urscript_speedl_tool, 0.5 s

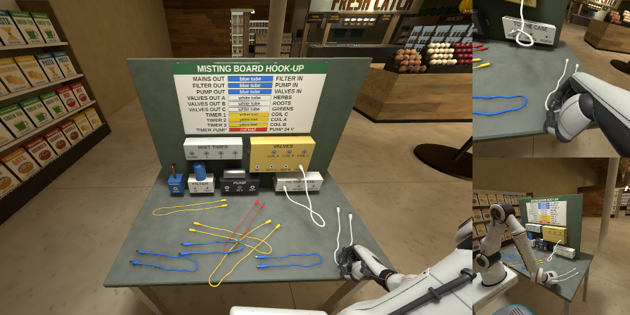R 439 805 317, -35 92 15, 40 1 92, 0, tips 25 54 156, 27 73 157, 10 64 89, -14 61 80, -32 59 72. Base. Camera 1584, 0 59 81, 100 0 0

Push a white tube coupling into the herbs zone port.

speedl(in_tool([0.001, 0.001, 0.001, 0.00, 0.00, 0.00]), a=5)
rq_move(234)
set_thumb([-0.003, -0.036, 0.007])
set_index([-0.006, 0.044, 0.008])
set_middle([-0.002, -0.002, 0.024])
set_ring([0.000, -0.005, 0.023])
set_little([0.000, -0.005, 0.016])
set_base([0.000, 0.000, 0.000])
